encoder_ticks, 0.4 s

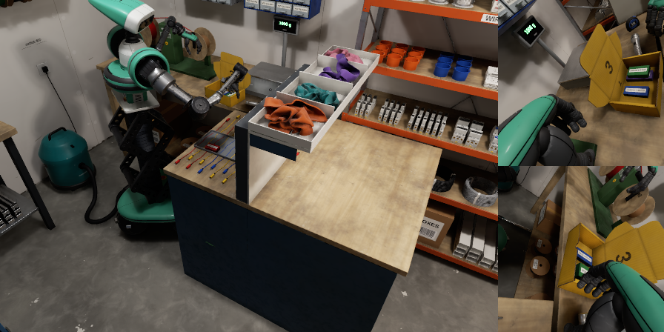R joints 41 44 -27 95 85 -86 -67, 497 -207 983, 19 0 -98, -3 100 0, 56, tips 15 11 124, 21 81 125, 4 82 125, -13 82 122, -28 84 110. L joints 28 26 2 130 44 -108 3, 437 216 1100, 7 -3 -100, -91 41 -7, 35, tips 15 -22 124, 21 -71 126, 4 -72 125, -12 -72 121, -27 -74 109. Torso joints 318. Base. Camera -411 -1876 1982, 40 66 -63, 86 -51 1
2514,2552,1740,3124,3013,1075,1283,56,15,11,124,21,81,125,4,82,125,-13,82,122,-28,84,110,2370,2347,2074,3526,2550,817,2083,35,15,-22,124,21,-71,126,4,-72,125,-12,-72,121,-27,-74,109,318,0,0,2048

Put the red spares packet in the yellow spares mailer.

2247,2772,1958,3221,3114,1184,1323,56,15,11,124,21,81,126,4,82,125,-13,82,122,-28,84,110,2370,2347,2074,3526,2549,817,2082,35,15,-22,124,21,-71,126,4,-71,125,-12,-72,122,-28,-73,109,318,0,0,2048
